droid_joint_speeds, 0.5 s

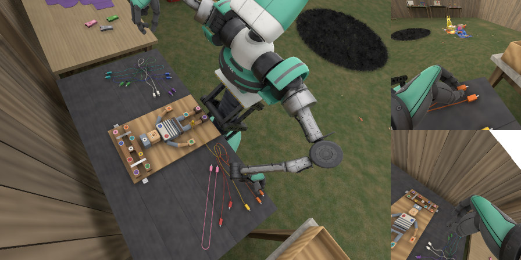R joints 120 43 -63 101 -95 110 -124, 438 -147 513, 0 0 -100, 100 0 0, 8, tips 22 31 125, 21 63 125, 5 45 116, -9 32 67, -20 34 61. L joints 87 80 -123 110 72 -104 -129, 224 501 14, -2 61 -79, 100 3 0, 3, tips 22 -36 125, 20 -59 126, 4 -48 118, -9 -33 67, -20 -34 60. Torso joints 281. Base. Camera 671 409 928, -34 -33 -88, -83 55 12

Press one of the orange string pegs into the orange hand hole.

[0.00, 0.00, 0.00, -0.01, 0.00, 0.00, 0.00, 0.91, 0.000, 0.000, 0.000, 0.000, 0.000, 0.000, 0.000, 0.000, 0.000, 0.000, 0.000, 0.000, 0.000, 0.000, 0.000, 0.19, 0.01, 0.35, 0.33, 0.62, -0.20, 0.04, 1.00, 0.000, 0.008, 0.000, 0.004, -0.003, 0.000, 0.000, 0.000, 0.000, 0.000, 0.000, 0.000, 0.000, 0.000, 0.000, 0.000, 0.000, 0.000, 0.000]
